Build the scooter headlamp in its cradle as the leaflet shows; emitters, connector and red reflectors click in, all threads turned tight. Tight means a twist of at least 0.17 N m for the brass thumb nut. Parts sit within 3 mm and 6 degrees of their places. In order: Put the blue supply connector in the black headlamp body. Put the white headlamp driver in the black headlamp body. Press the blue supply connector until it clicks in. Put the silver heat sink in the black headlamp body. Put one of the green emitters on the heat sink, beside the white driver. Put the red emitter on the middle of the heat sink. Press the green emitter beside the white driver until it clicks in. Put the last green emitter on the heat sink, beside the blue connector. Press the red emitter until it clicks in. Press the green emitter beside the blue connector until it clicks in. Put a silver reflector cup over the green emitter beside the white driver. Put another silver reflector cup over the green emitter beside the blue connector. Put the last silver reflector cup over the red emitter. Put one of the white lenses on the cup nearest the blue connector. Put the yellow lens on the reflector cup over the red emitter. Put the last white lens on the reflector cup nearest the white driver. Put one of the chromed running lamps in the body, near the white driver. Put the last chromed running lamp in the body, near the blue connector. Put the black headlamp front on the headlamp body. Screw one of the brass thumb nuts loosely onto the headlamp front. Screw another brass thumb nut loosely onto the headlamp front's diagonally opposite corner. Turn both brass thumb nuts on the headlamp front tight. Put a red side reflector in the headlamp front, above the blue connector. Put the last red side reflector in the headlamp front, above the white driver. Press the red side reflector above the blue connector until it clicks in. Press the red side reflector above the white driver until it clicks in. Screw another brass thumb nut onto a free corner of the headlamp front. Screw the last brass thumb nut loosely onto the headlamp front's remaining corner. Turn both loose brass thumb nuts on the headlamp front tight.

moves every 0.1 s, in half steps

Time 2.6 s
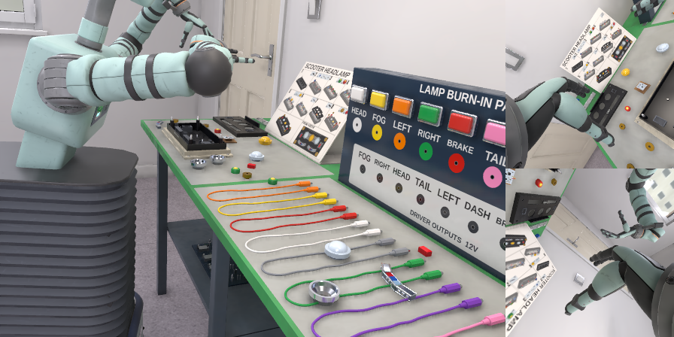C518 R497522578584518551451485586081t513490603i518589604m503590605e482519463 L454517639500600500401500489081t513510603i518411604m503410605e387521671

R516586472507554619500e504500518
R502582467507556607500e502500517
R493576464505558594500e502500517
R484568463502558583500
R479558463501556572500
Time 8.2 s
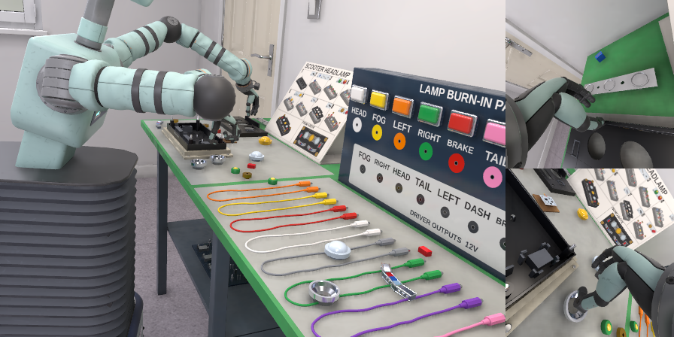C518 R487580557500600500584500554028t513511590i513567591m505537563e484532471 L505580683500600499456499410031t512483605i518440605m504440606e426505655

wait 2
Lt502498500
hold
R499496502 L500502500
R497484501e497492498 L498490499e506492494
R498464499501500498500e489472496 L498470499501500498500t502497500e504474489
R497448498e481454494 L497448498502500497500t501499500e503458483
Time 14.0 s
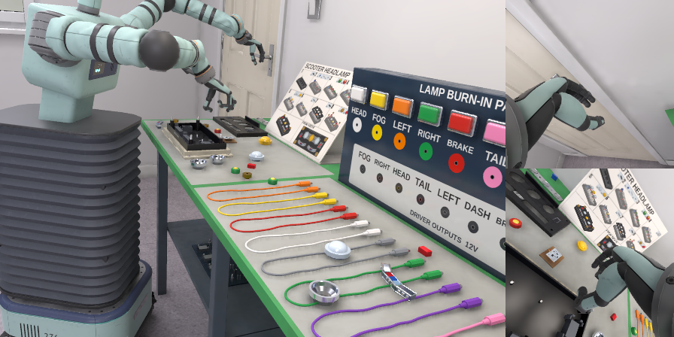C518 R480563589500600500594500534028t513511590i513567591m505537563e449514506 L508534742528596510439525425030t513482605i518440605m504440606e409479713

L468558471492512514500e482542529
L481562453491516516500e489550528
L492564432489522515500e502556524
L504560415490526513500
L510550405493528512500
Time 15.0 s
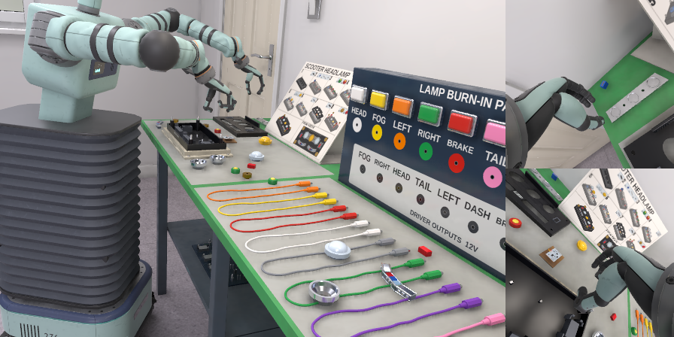C518 R480564589500600500594500534028t513511590i513567591m505537563e449514506 L507562698504600495407502462030t513482605i518440605m504440606e416497719

L504498415504528505500e536508488
L502496428505526503500e532502488
L499496440503522502500e530500487
L500494452503518502500e524502490
L497494464503514502500e518500492
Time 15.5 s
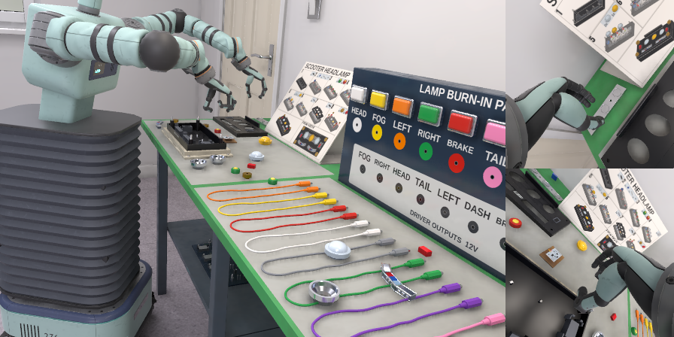C518 R480563589500600500594500534028t513511590i513567591m505537563e449514506 L508562680500600499401500484030t513482605i518440605m504440606e423497716

L497494477502508501500
L498494487
hold
hold
hold
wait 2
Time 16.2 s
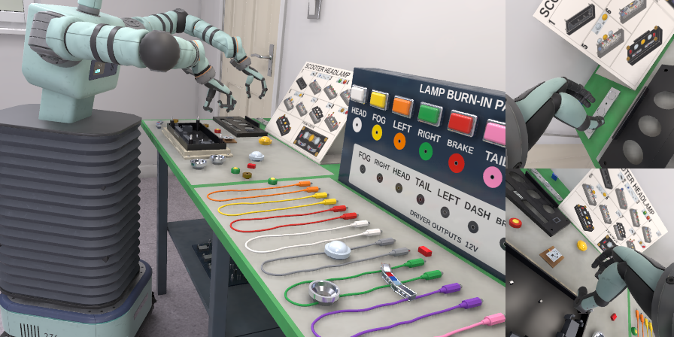C518 R480563589500600500594500534028t513511590i513567591m505537563e449514506 L508561677500600500401500488030t513482605i518440605m504440606e425497715

L497492498
hold
L497494498
hold
hold
R501506510 L518506517503488499500
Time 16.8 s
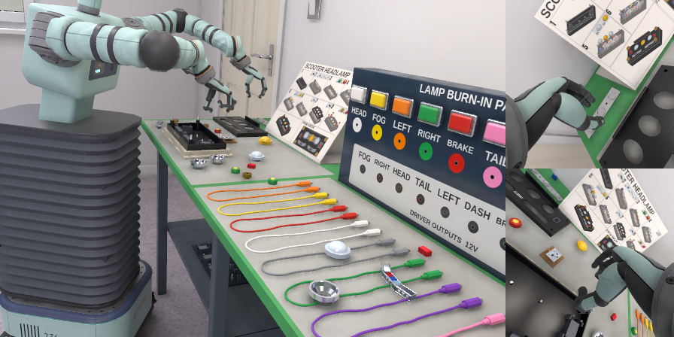C518 R480563589500600500594500534028t513511590i513567591m505537563e449514506 L507561677500600500401500488030t513482605i518440605m504440606e424497715

R505514524500502500500 L541516537503472499500
R510522535 L559528554500460500500
R513526542500504500500 L573534566500452500500
R511528545 L577534571501448498500
R510528544501504498500 L577532571501446498500
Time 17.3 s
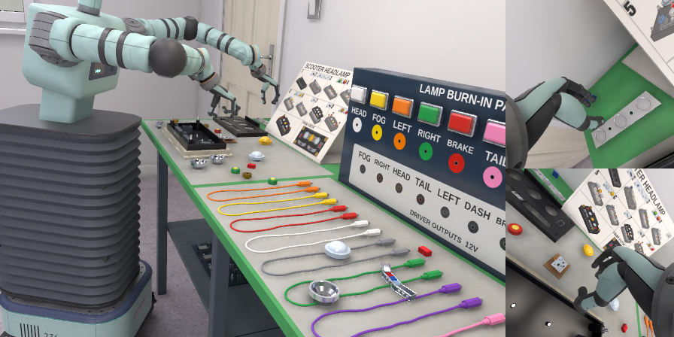C518 R483569597499600500595501532028t513511590i513567591m505537563e452518517 L522568690499600500410499457030t513482605i518440605m504440606e437504709

R511528543 L573532566504450497500
R512526541501504498500 L565528559504454497500
R508522534 L548520545503464499500
R506516526 L530512528503478499500
R501506514 L513502514502490497500
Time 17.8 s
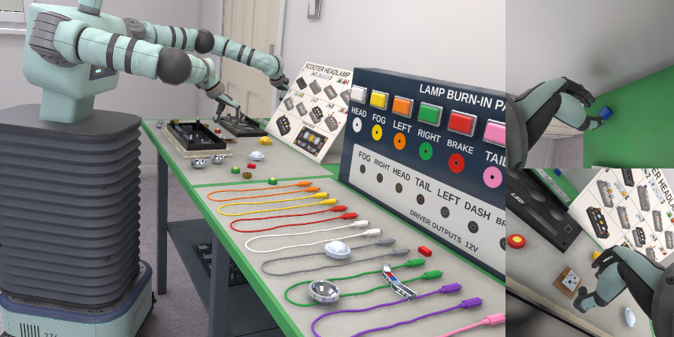C518 R487577608500600500596500529028t513511590i513567591m505537563e453524528 L540576705498600500434499425030t513482605i518440605m504440606e452515695

L501496503502496497500
hold
hold
hold
hold
hold
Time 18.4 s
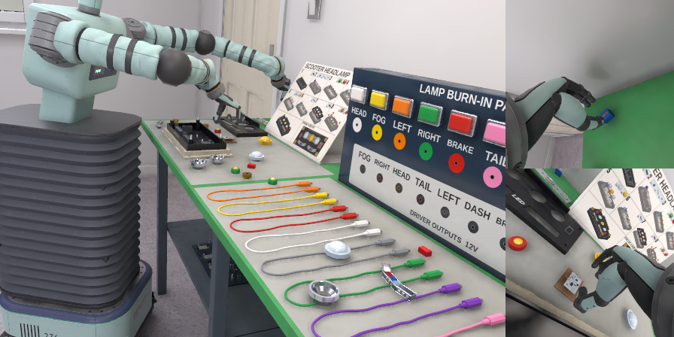C518 R487578610500600500596500529028t513511590i513567591m505537563e453524529 L541577706500600501436500423030t513482605i518440605m504440606e453515694

R496496495
hold
hold
hold
R497512501 L497508498
R499526502 L497520498e510510487
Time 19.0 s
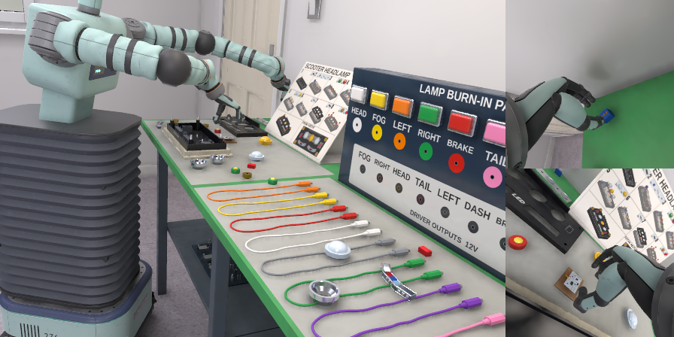C518 R487579610500600500596500529028t513511590i513567591m505537563e453525529 L541578707500600501436500423030t513482605i518440605m504440606e453516694

R499532502500502500500 L497522498
R498530499 L497520498
R497526498 L497520498
R497522498 L497518498
R497516498 L497514498
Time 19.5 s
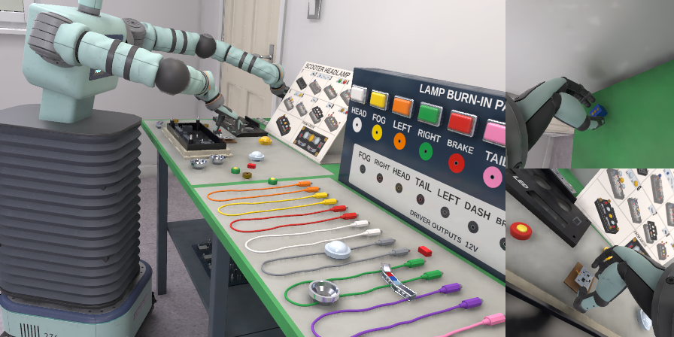C518 R487588610500600500596500528028t513511590i513567591m505537563e452530530 L541585706500600500436500423030t513482605i518440605m504440606e454519692

R498510499 L497510498
R498504499
hold
hold
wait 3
L495494497
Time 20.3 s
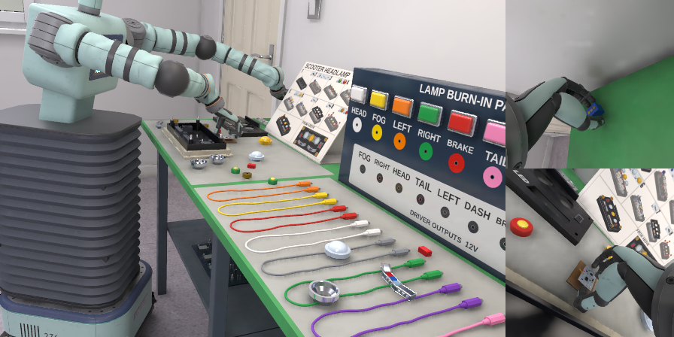C518 R487589610500600500596500528027t513512590i513567591m505537563e452531530 L541587707500600501436500423030t513482605i518440605m504440606e454520692

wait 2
Rt499499500
hold
Rt500505500i500495500
Rt501510500i501490500
Rt500501500i500498500m500500499
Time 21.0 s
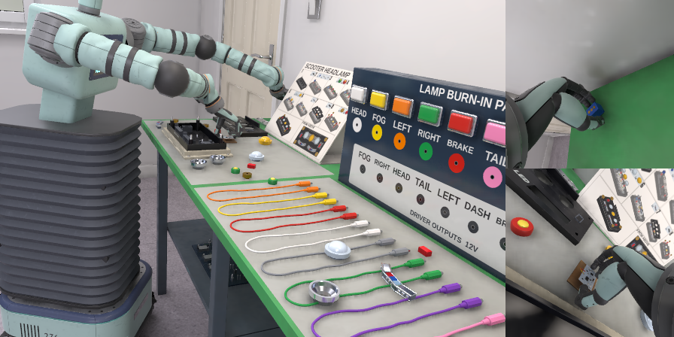C518 R487590610500600500596500528019t513517591i514561591m505537563e451532530 L541587706500600501436500423030t513482605i518440605m504440606e454520692

Rt500502500i500498500m500500497
Rt500501499i500499499
Rm500500497
Rm500500497
Rt500502500i500498500
Rm500500497
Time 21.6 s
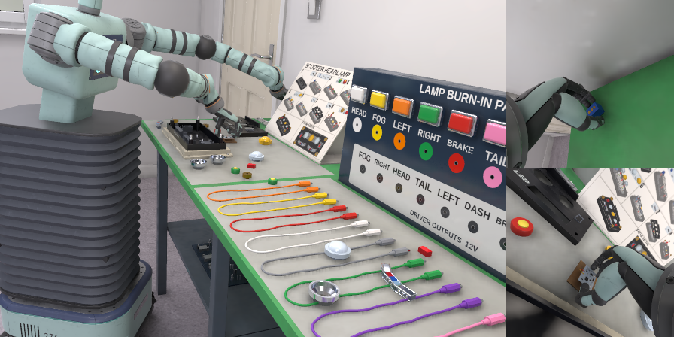C518 R487590610500600500596500528018t513518590i514560590m505537558e451532530 L541587706500600501436500423030t513482605i518440605m504440606e454520692

Ri500498500
Rt501503500i500497500
hold
hold
Lt500494500i500505500m500506500
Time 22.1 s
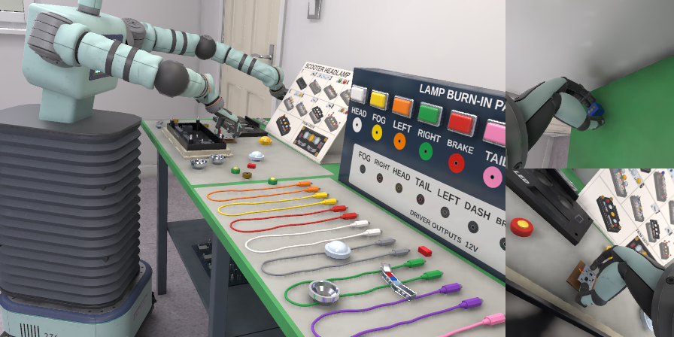C518 R487589610500600500596500528017t513518590i514560591m505537556e451531530 L541587706500600501436500423030t513482605i518440605m504440606e454520692

Lt500489500i500511500m500512500
Lt500488500i500512500
Lt500496499i500502499m500502499
Lt501490497i500505498m500503498
Lt501483494i499509496m500505497
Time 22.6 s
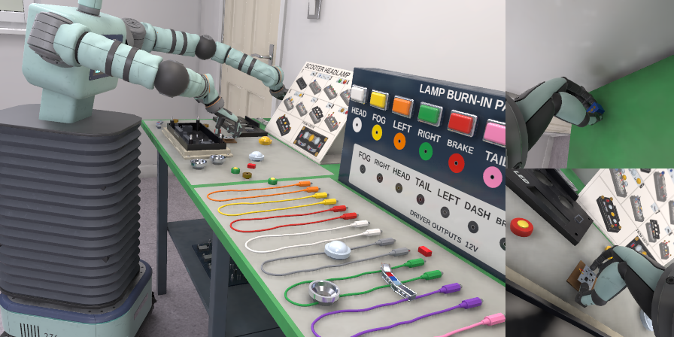C518 R487589610500600500596500528017t514518590i514560591m505537556e451531530 L541587706500600501436500423013t513473604i518447605m504448605e454520692

L497484498t501483494i499510497
L497464498i499510497m500506498
L492454493500504500500i500511497
L483460481500512500500
R497488498 L468470466500522500500i500511496
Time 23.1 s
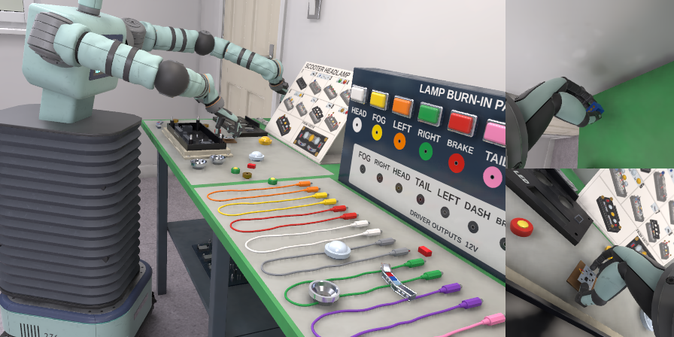C518 R487589610500600500596500528017t514518590i514560591m505537556e451531530 L540580705500600501433501426011t513472604i518448605m503448605e451515696

R497466498 L453478449500534500500
R497452496e506470497 L438484431499546502500
R497452494e506468494 L426488415499556502500
R493460492 L419492407497562501500
R493470487 L416494405497564501500
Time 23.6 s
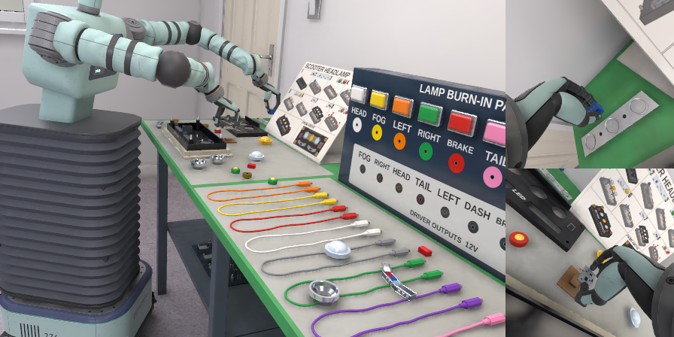C518 R487580609500600500596500528017t514518591i514560592m505537556e453525528 L525576689501600501410501457011t513472604i518449605m503448605e438507709

R492478482 L416494405499564502500
R490482476499502502500 L416496405499564502500
R486486464499504502500 L418496404499564502500
R479488452501504503500t500503499i501496499 L418494404498564503500e484486507
R476490441499504502500e494494474 L416494405498562503500e492488502
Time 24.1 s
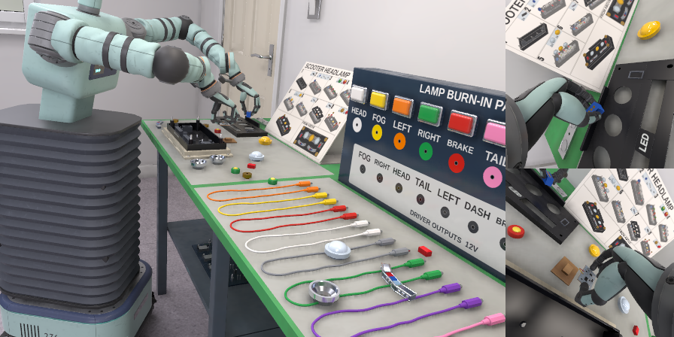C518 R484576603499600500596501527017t514518591i514560592m505537556e452522520 L503576664501600501401501515011t513472604i518449605m503448605e429502714

R473492437499506502500e494492446 L417494403499564502500e498494499
R473494434501504503500 L417498403499564502500
R474492435500504504500 L418494404499564502500
R473492437498506503500 L417494406497564501500
R472490436499506502500 L416494405499564502500
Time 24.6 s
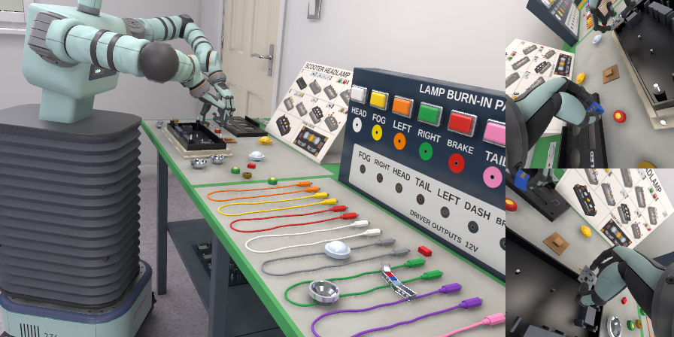C518 R476574584497600500598503522017t514518591i514560592m505537556e448519505 L478574636501600501430500572011t513472604i518449605m503448605e430502713

R472492436499504502500 L416496405499564502500
R474494435498504503500 L418498404499564502500
R477498446498504503500 L423504411499558502500e560518458
R482504462499504502500 L436516425499550502500
R489508478 L456522448499536502500
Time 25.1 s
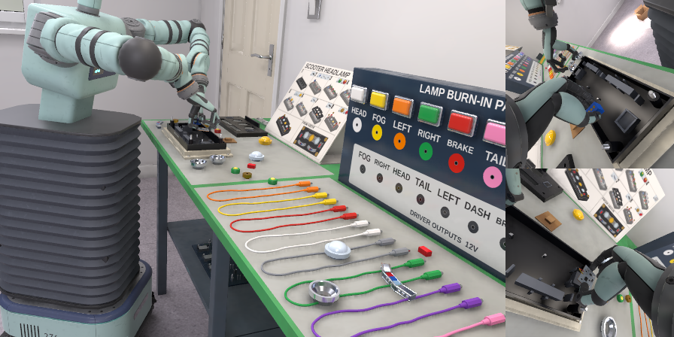C518 R469574569495600499598505518017t514518591i514560592m505537556e442518491 L458576613501600500478500598011t513472604i518449605m503448605e444507704

R494508490 L475520475499518502500
R497506496 L489514491
hold
hold
hold
hold
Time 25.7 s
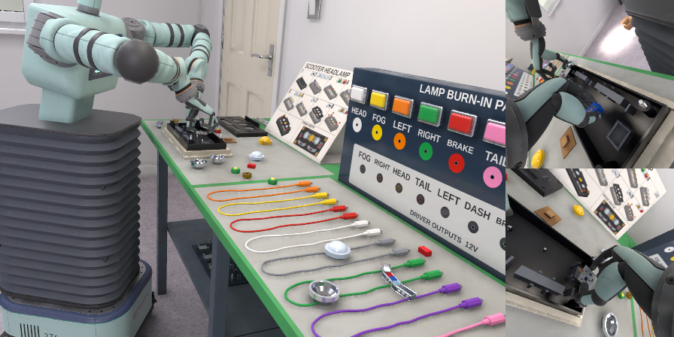C518 R469576568495600499598505518017t514518591i514560592m505537556e441519490 L454580610500600500486500599011t513472604i518449605m503448605e447511701

hold
hold
L498498499
L500500500
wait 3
R496490500 L497492501
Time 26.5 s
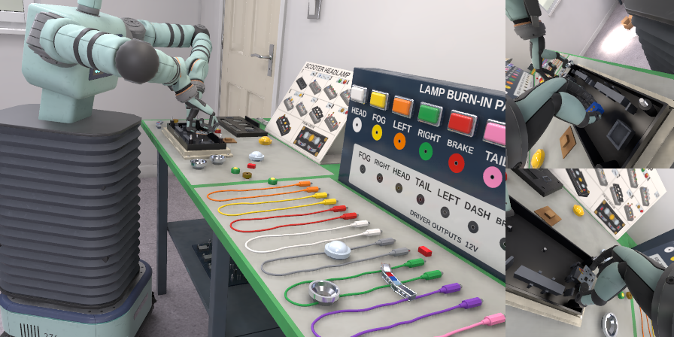C518 R469576568495600499598505518017t514518591i514560592m505537556e441519490 L455580610500600500486500599011t513472604i518449605m503448605e447511701

R496474500e491490500 L497476501501500498500e492490502
R497458501e482478499 L498458499499500497500e485480503
R496446500501500498500e478468502 L494448499e483468502
R496448500e479470500 L494448499e486468501
R498456499e483474502 L498456499e488470498
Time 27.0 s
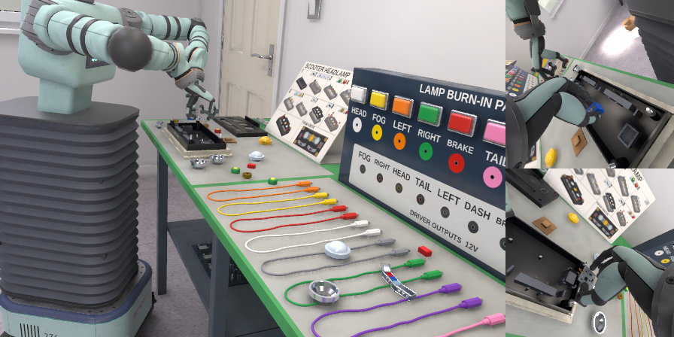C518 R468565568496600499598504518017t514518591i514560592m505537556e437512490 L454569610501600500486500599011t513472604i518449605m503448605e443504702

R501466498e483476502 L501466498e490474497
R500470500e482480504 L501470498e490478497
R500476500e481486505 L498474499e489482496
R497490498500500500500e487500502 L497488501502500501500e493496496
Re495508502
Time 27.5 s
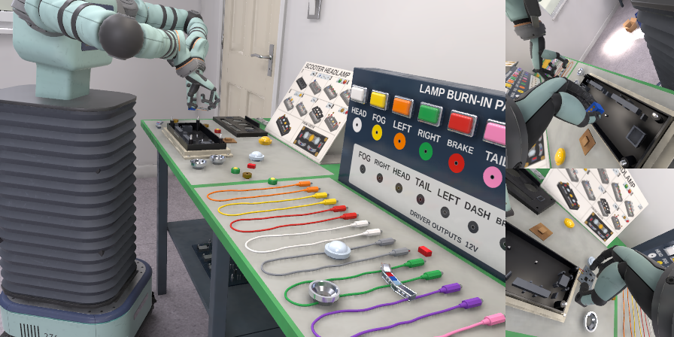C518 R469558568496600499598504517017t514518591i514560592m505537556e432507491 L455562610500600500486500599011t513472604i518449605m503448605e440498702

L499500497
L501496498
hold
R497496501500500500500 B500499502
B501496512
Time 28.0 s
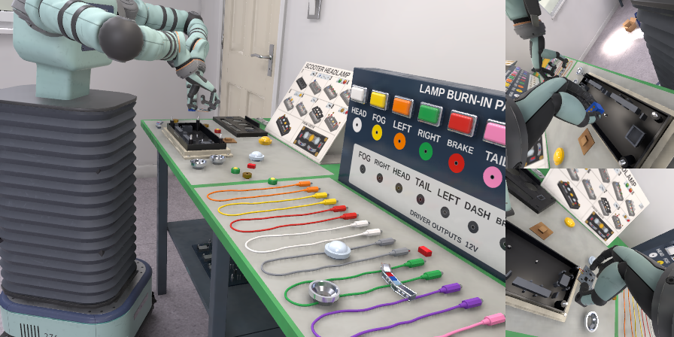C518 R469559568495600499598505518017t514518591i514560592m505537556e433508491 L455563610500600500486500599011t513472604i518449605m503448605e439499702

B502491529
B504485545
L498496495500500500500 B505481556
R498496495 L498496495 B506480560
B505482555
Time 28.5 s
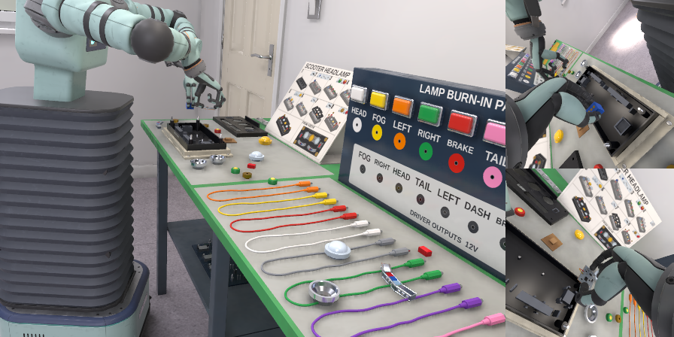C518 R473559578495600499594505534017t514518591i514560592m505537556e451508496 L452563617500600500469500595011t513472604i518449605m503448605e421499705

B504486543
B502491527
hold
hold
hold
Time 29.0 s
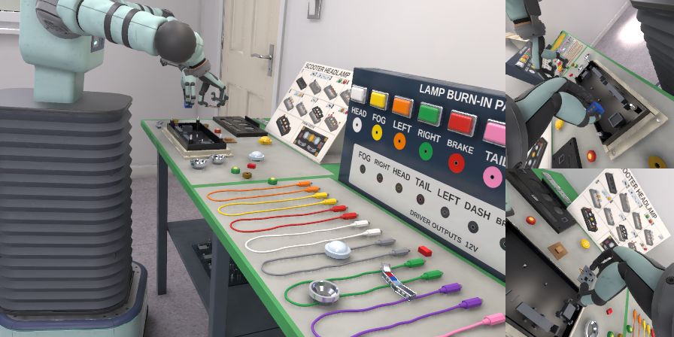C518 R475559584496600498590505542017t514518591i514560592m505537556e459508500 L450563621500600500461500592011t513472604i518449605m503448605e412499706

hold
hold
L499516497500502500500
L497536498
L496544500500504500500
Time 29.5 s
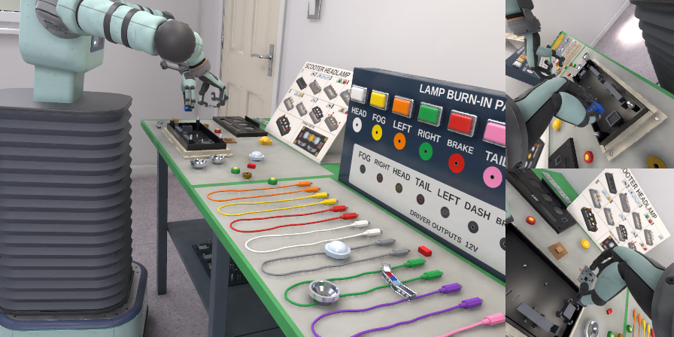C518 R475559584496600498591505542017t514518591i514560592m505537556e459508500 L450567621500600500462500592011t513472604i518449605m503448605e412502706

L497542501
L498542499
L498540499
L497528498
L498516499
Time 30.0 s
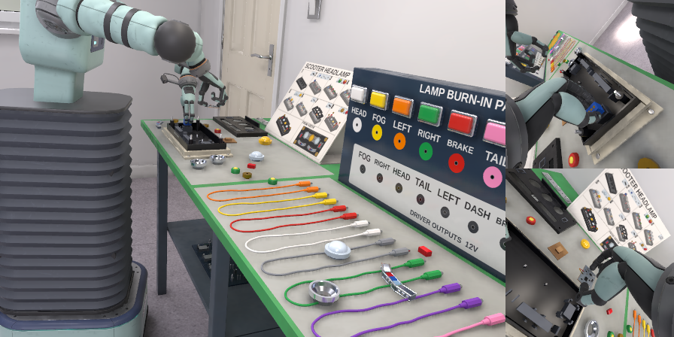C518 R475559584496600498591505542017t514518591i514560592m505537556e459508500 L450578621500600500463500593011t513472604i518449605m503448605e412509704

L498510499
L498506499
hold
hold
Lt501488496i499508497m500505498
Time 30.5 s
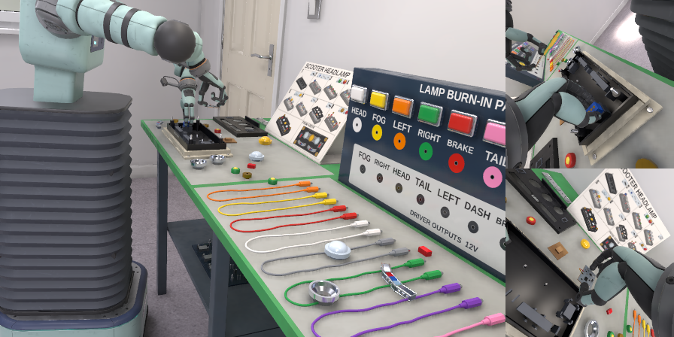C518 R475559584496600498591505542017t514518591i514560592m505537556e459508500 L450580621500600500463500593011t513472604i518449605m503449605e412510704

Lt500496499i500503499m500502499
Lt500501500i500499500m500499500
Lt500501500i500499500m500498500
Lt500502500i500498500m500498500
Lt500502500i500498500m500497500
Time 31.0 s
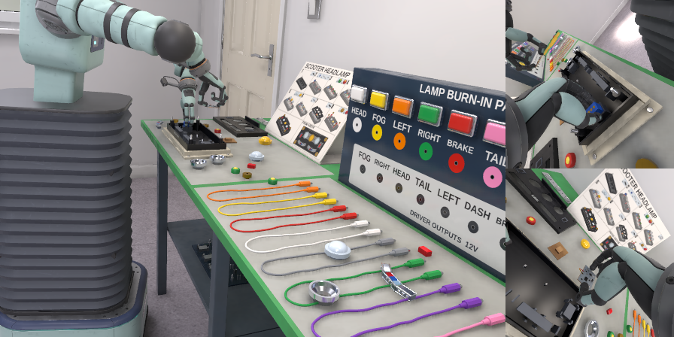C518 R475559584496600498591505542017t514518591i514560592m505537556e459508500 L450580621500600500463500593016t512475604i518447605m503447605e412510704

Lt500503500i500496500m500497500
Lt500503500i500498500m500497500
Li500498500
hold
L499494497
L499480497
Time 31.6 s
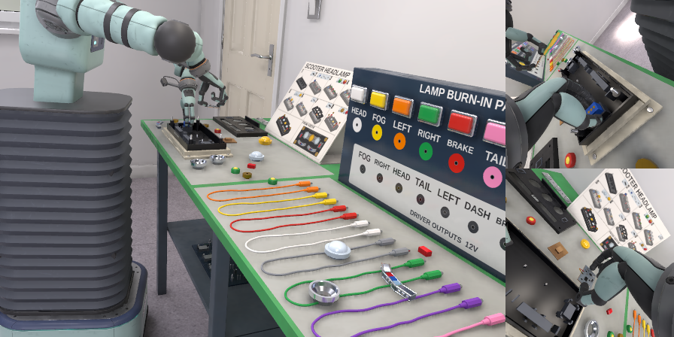C518 R475559584496600498591505542017t514518591i514560592m505537556e459508500 L450580621500600500463500593022t512478604i518443605m503443605e412510704

L497468501
L490476513
L485490523
L489500519
L496506507
